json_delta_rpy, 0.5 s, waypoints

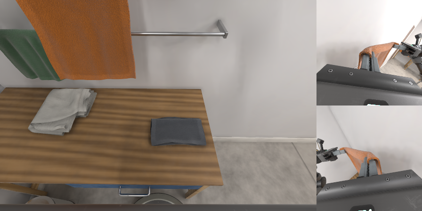R 535 105 1582, 66 74 -9, 74 -67 -10, 3. L 536 333 1582, 66 -75 -9, -74 -67 10, 3. Base. Head 0 52. Camera 126 1 1521, 61 0 -79, 0 -100 0

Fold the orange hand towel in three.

{"right": {"position": {"x": 20.0, "y": 0.0, "z": -90.0}, "rotation": {"roll": 0.0, "pitch": 8.6, "yaw": -0.4}, "grip": 0.02}, "left": {"position": {"x": 20.0, "y": 0.0, "z": -90.0}, "rotation": {"roll": 0.0, "pitch": 8.3, "yaw": 0.0}, "grip": 0.02}, "base": {"forward": 0.1, "left": 0.0, "turn_left": 0.0}}
